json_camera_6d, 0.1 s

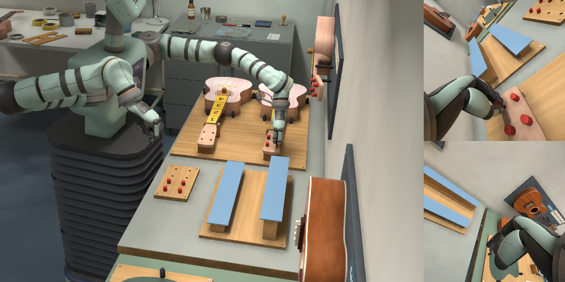R -164 -3 1326, -1 87 49, 84 28 -47, 0, tips 17 37 67, 15 39 104, 5 37 62. L 231 -2 1762, 2 80 60, 2 -60 80, 3, tips 12 -30 104, 19 -42 105, 5 -49 105. Base. Camera 934, 2 -87 -49
{"right": {"position": [-0.164, -0.003, 1.326], "rotation": [0.544, -0.407, 0.734, 0.839, 0.277, -0.468], "gripper": 0.000, "thumb": [0.017, 0.037, 0.067], "index": [0.015, 0.039, 0.104], "middle": [0.005, 0.037, 0.062]}, "left": {"position": [0.231, -0.002, 1.762], "rotation": [-1.000, 0.005, 0.030, 0.021, -0.603, 0.798], "gripper": 0.003, "thumb": [0.012, -0.030, 0.104], "index": [0.019, -0.042, 0.105], "middle": [0.005, -0.049, 0.105]}, "base": [0.000, 0.000, 0.000]}

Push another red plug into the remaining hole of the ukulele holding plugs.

{"right": {"position": [-0.164, -0.003, 1.326], "rotation": [0.544, -0.407, 0.734, 0.839, 0.277, -0.468], "gripper": 0.000, "thumb": [0.017, 0.037, 0.067], "index": [0.015, 0.040, 0.105], "middle": [0.005, 0.037, 0.062]}, "left": {"position": [0.232, 0.003, 1.765], "rotation": [-1.000, 0.004, 0.030, 0.022, -0.603, 0.797], "gripper": 0.000, "thumb": [0.011, -0.036, 0.102], "index": [0.020, -0.042, 0.105], "middle": [0.005, -0.042, 0.102]}, "base": [0.000, 0.000, 0.000]}
